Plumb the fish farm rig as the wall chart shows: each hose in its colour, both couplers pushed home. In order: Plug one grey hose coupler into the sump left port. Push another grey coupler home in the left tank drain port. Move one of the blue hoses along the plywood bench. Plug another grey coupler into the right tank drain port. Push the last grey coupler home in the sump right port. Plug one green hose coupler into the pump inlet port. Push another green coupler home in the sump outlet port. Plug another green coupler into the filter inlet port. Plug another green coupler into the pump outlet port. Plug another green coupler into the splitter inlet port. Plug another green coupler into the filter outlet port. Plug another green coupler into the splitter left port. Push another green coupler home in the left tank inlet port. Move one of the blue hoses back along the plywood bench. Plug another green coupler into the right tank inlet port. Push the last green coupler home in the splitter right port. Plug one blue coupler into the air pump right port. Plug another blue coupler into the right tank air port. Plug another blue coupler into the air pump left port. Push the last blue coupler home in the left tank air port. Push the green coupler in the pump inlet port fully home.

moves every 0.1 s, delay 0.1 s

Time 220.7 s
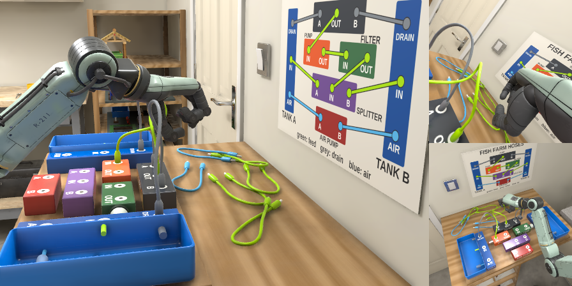C515 R490557487529592527572461557006t522539629i524574631m508552589r486549580e384562436

R537518537509511518500
R534521535509511516500
R532524534509511514500
R530526532508511513500
R527527530507511511500
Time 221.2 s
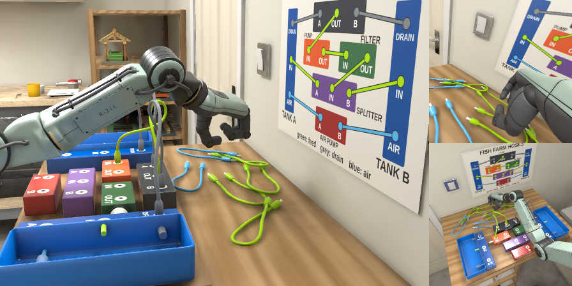C515 R508569506505592539592481535006t522539629i524574631m508552589r486549580e401550446

R525527529507511510500
R522526528507510508500
R519525526506510507500
R515522521505508506500
R512516516504507504500
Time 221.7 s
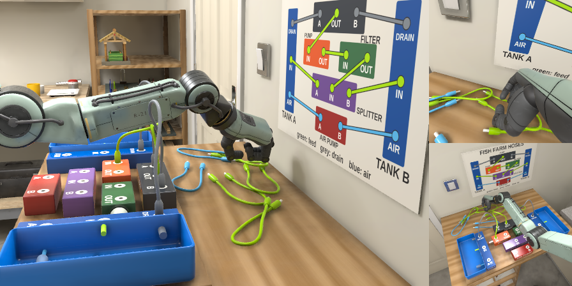C515 R520582521496587549599495516006t522539629i524574631m508552589r486549580e412538454

R506510509503505502500
R501504504
hold
hold
R498508504499500500500
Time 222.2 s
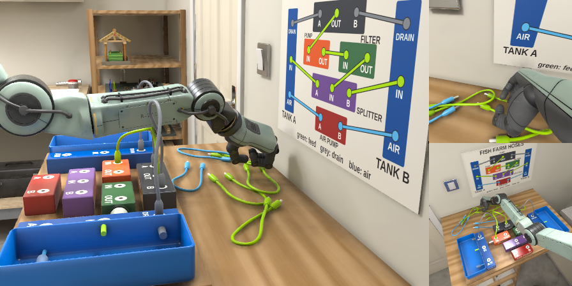C515 R521584524497585552599497512006t522539629i524574631m508552589r486549580e414536456

R497514508
R497516507
R498514503
R499512501
R500510500
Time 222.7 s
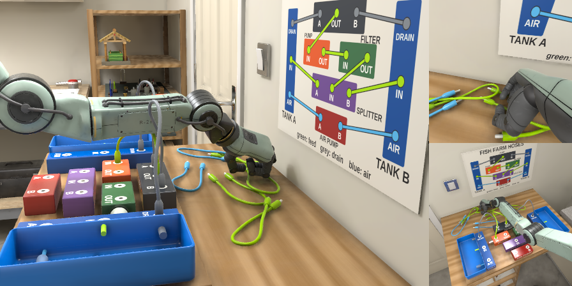C515 R520592526496586551599497512006t522539629i524574631m508552589r486549580e414535457

R500506500
hold
hold
hold
hold
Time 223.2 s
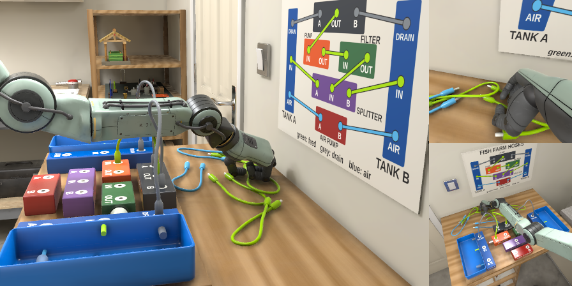C515 R520593526497586551599497512005t522539628i524574631m508552589r486549580e414535457

hold
Rt500501500i500498500
Rt500504500i501495500
hold
Rt500504500i501495500
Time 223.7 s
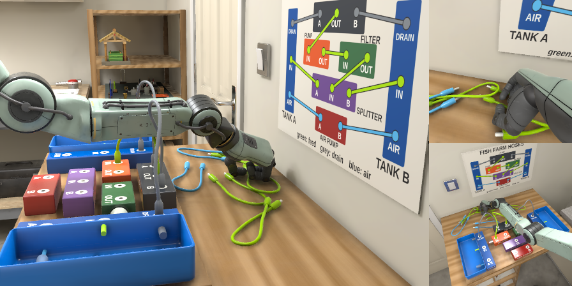C515 R520593526497586551599497512001t522542628i524571631m508553589r486549580e414535457

Rt500503500i500495500
Ri500495500
Rt500503500i501494499
Rt500504500i501494499
Rt500504500i501495499
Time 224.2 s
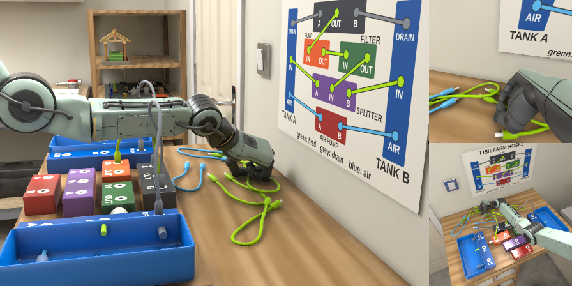C515 R520593526497586551599497512000t522546629i525564631m508553589r486549580e414535457

Rt500504500i501495499
Rt500504497i500495497r500500499
Rt501514492i502486491m500500497r500500497
Rt503522485i504479484m500500496r500500496
Rt504526483i505476482m500500496
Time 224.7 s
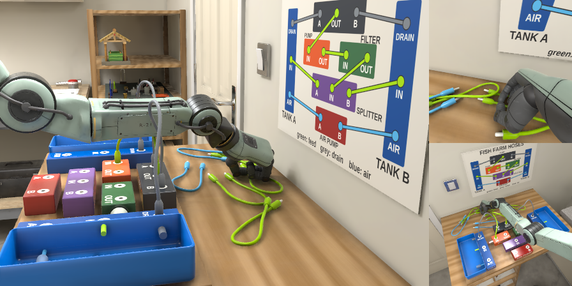C515 R520593526497586551599497512000t522546629i526563631m508553587r486549577e414535457

Rm500500496r500500497
R500500501m500500496r500500497
R500492500m500500496r500500497
R500482500i505476481m500500496r500501497
R500474500500499500500m500500496r500501497
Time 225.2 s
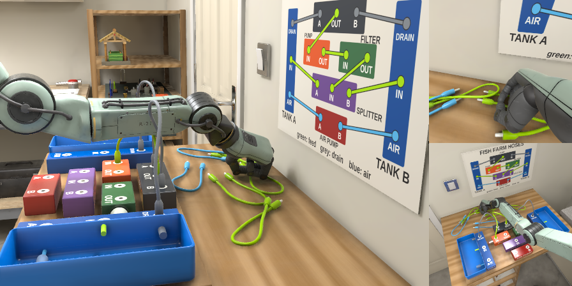C515 R520590526496586551599497512000t522546630i525563632m508553580r486549573e413536457

R499471499499497499500m500500497r500501497
R498472498499493497500m500501497r500501497
R497473497499489495500r500501497
R496472496498487494500r500501498
R495470495498486493500
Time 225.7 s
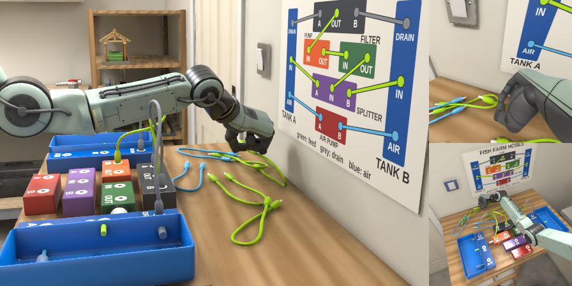C515 R519576525496587549597491524000t522546630i525563632m508554576r486551568e413536456

R495468494499486492500
R496467494499487492500
R496466493499487492500
R496466493499488491500
R496465493499488490500
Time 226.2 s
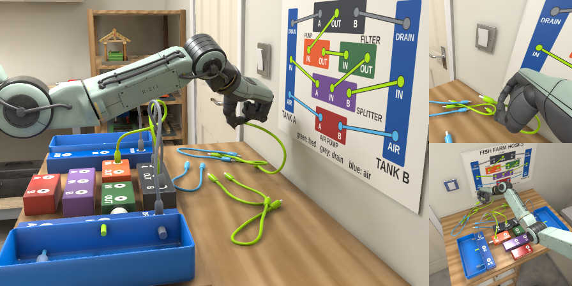C515 R516556521499589545583476550000t522546630i525563632m508554576r486551568e415536452

R497465493499488490500
R498464493499489489500
R500464494499489489500
R503466494499489489500
R506468495499490489500
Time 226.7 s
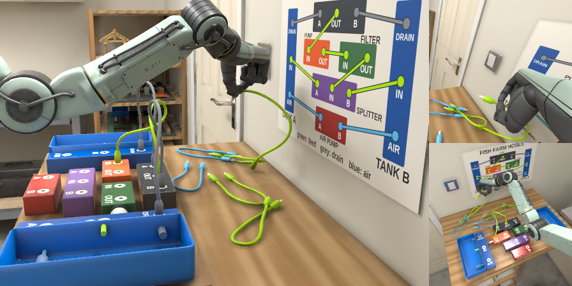C515 R516536517509590543564461567000t522546630i525563632m508554576r486551568e419532449

R507474496499490489500
R504480495498490489500
R495483491497491488500
R486482488496492488500
R481484486495493488500
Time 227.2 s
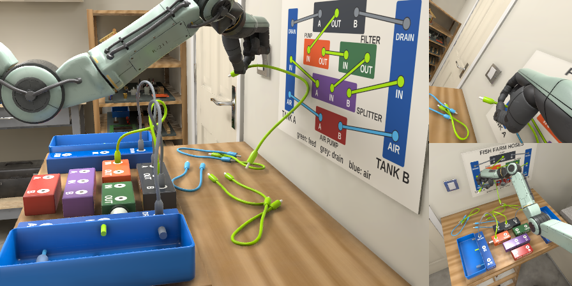C515 R516524513522588541541453578000t522546630i525563632m508554576r486551568e422529447

R480486485495493488500
R479488484495492488500
R479489483495492488500
R478489483494492488500
R476490483494492489500
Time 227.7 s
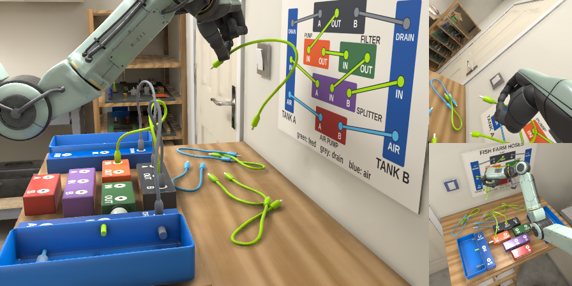C515 R505516504539585537517454587000t523547630i525563632m508554576r486551568e418536442

R476490482495492489500
R477490482495492488500
R477490482494493488500
R477491482494493489500
R476492482495492489500
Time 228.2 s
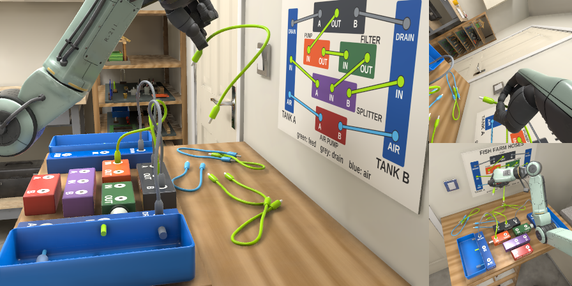C515 R494511495552578535496461592000t523547630i525563632m508554576r486551568e414540439

R476492482495492488500
R476492482494493488500
R476493482494493488500
R475494482495492489500
R474496482495492489500
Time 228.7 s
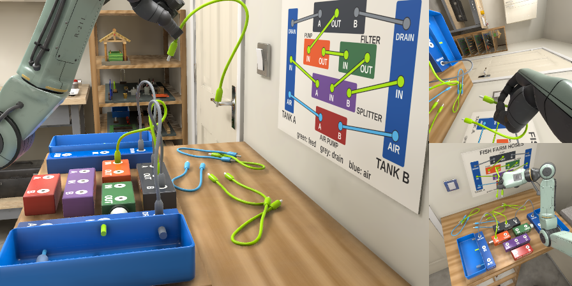C515 R479505484566566536473476593000t523547630i525563632m508554576r486551568e410545432

R473498481494492488500
R472500481495491489500
R470504481495491490500
R468508481495491490500
R468513482495490490500
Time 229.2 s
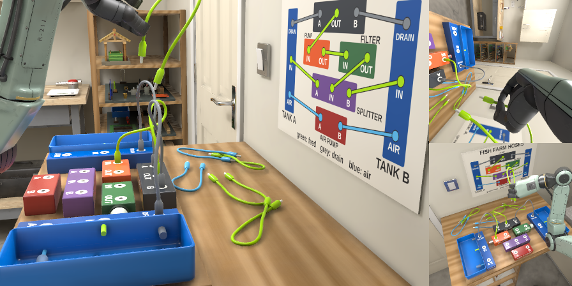C515 R463506473573554542454493589000t523547630i525563632m508554576r486551568e403551425

R471517484496489491500
R479517489497490492500
R488516494497492494500
R495517498498495498500
R499516499499498500500
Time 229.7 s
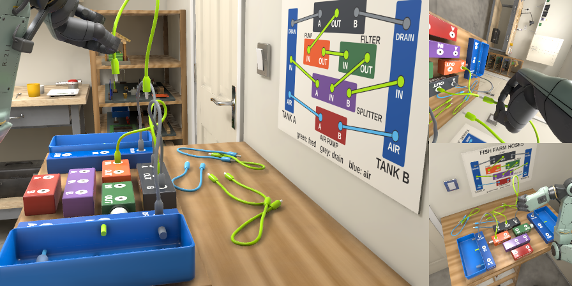C515 R453514468573546551440506580000t523547630i525563632m508554576r486551568e392558421

R500510500
hold
hold
hold
hold
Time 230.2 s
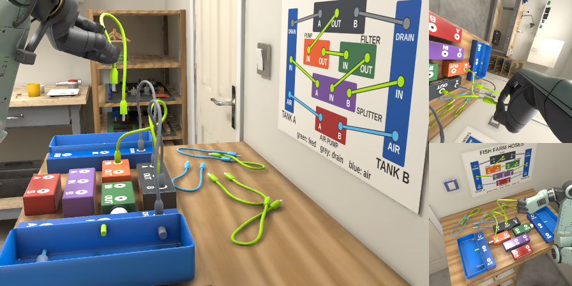C515 R453517468572546551440506580000t523547630i525563632m508554576r486551568e390559422

hold
hold
hold
hold
hold
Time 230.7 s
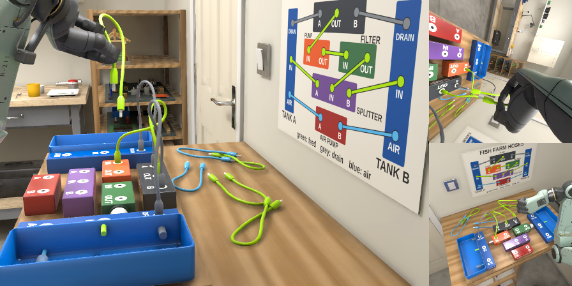C515 R453517468572546551440506580000t523547630i525563632m508554576r486551568e390559422

hold
hold
hold
hold
hold
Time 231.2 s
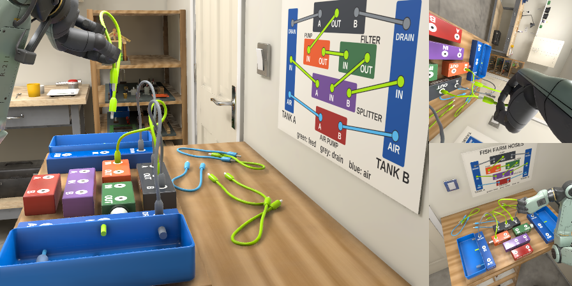C515 R453517468572546551440506580000t523547630i525563632m508554576r486551568e390559422

hold
hold
hold
hold
hold
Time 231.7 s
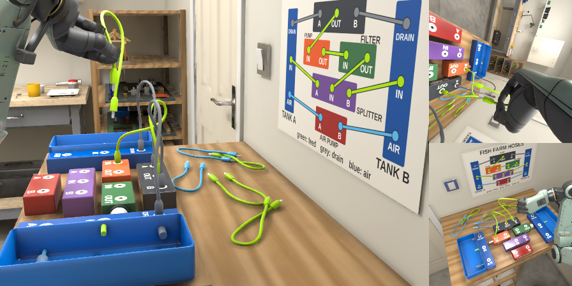C515 R453517468572546551440506580000t523547630i525563632m508554576r486551568e390559422

hold
hold
hold
hold
hold
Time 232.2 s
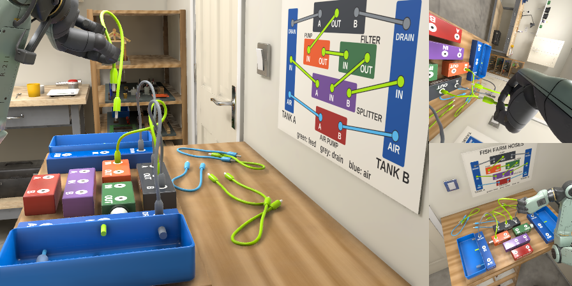C515 R453517468572546551440506580000t523547630i525563632m508554576r486551568e390559422

hold
hold
R500505500502499501500
R500510499505497502500
R501513499508496502500
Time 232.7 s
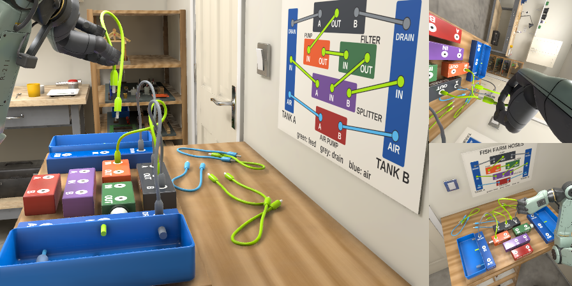C515 R453518468571546553439503579000t523547630i525563632m508554576r486551568e389559422

R502518499509496503500
R501528499506497502500
R501538500503498501500
R500543501
R499545500
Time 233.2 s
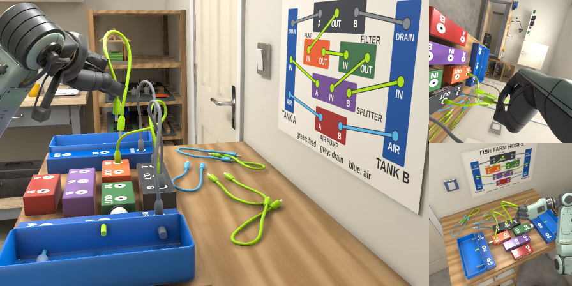C515 R453536469566542562434492575000t523547630i525563632m508554576r486551568e374566422

R499542500
R500535500
R500530500
R500527500
R500522500
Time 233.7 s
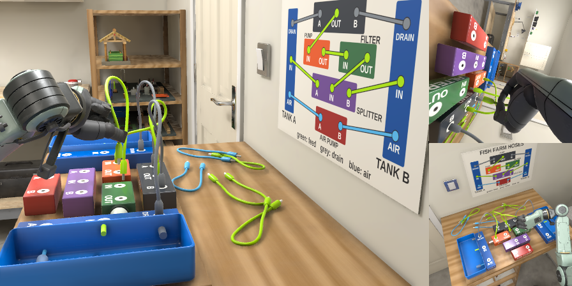C515 R453556469566542562434492575000t523547630i525563632m508554576r486551568e363569424

R500517500
R500510500
hold
hold
hold
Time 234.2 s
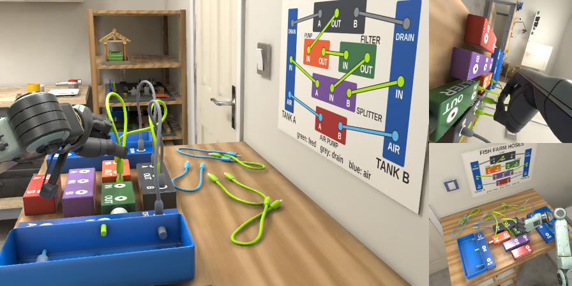C515 R453561469566542562434492575000t523547630i525563632m508554576r486551568e360569425

hold
hold
hold
hold
hold
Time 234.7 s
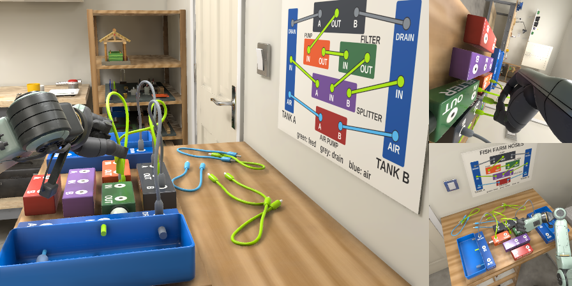C515 R453561469566542562434492575000t523547630i525563632m508554576r486551568e360569425

hold
R499500499500502500500
R499501499501504499500
R499502500501505498500
R499502500501505499500
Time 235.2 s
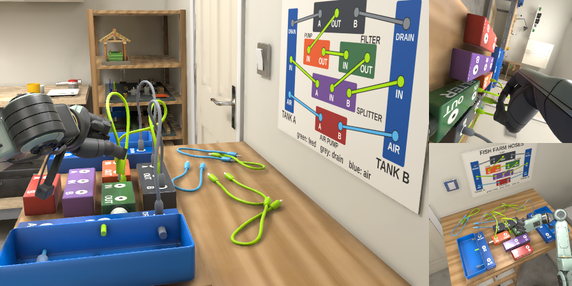C515 R453561468570541559438493578000t523547630i525563632m508554576r486551568e357570425

R499502500501505499500
R499502499501505499500
R499502499502504499500
R499501500501504499500
R499500500500503499500
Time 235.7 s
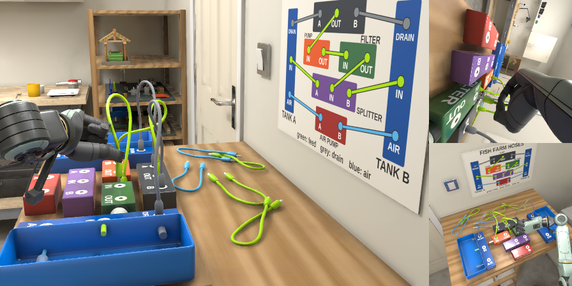C515 R453562468575539553445492583000t523547630i525563632m508554576r486551568e351571426

hold
hold
hold
R501503500
R501506501501499500500
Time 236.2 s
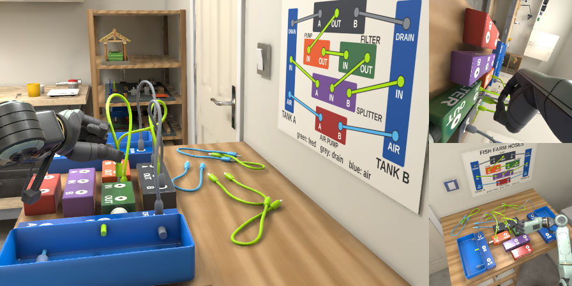C515 R453563468576538553446492584000t523547630i525563632m508554576r486551568e350571427

R500508501
R499508500
R499508499
R499510499
R499512499
